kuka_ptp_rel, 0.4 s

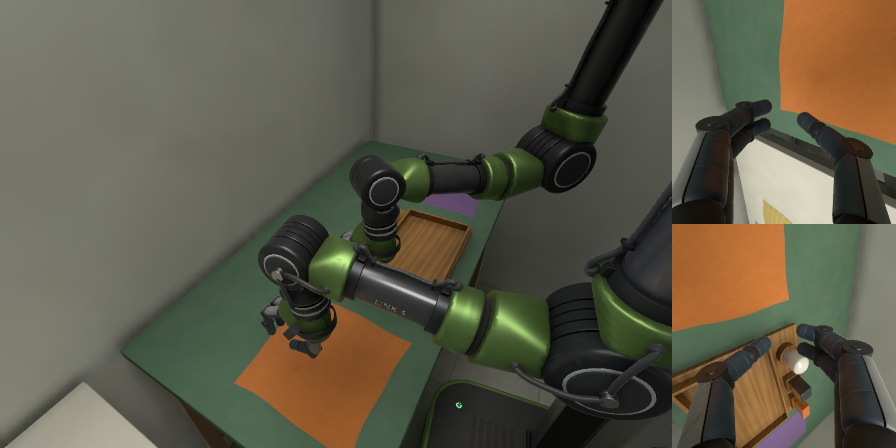R joints -38 3 97 6 -105 52, 459 14 936, 52 -14 -84, 82 -19 54, 28, tips 0 -23 145, 12 22 147, -12 22 147. L joints 0 -3 103 -2 -108 -14, 503 211 936, 52 -13 -84, -82 19 -54, 28, tips 0 23 145, 12 -22 147, -12 -22 147. Torso joints 771. Base. Camera 251 510 1467, 34 -71 -61, -92 -39 -5

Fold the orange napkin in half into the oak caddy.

R: PTP_REL {A1 0.13, A2 0.04, A3 -0.08, A4 0.04, A5 0.02, A6 -0.13}
R: GRIP(27.9)
L: PTP_REL {A1 -0.09, A2 0.11, A3 -0.15, A4 -0.02, A5 0.00, A6 0.09}
L: GRIP(28.2)
SET_base({forward -17.1, left 31.4, turn_left 2.19})
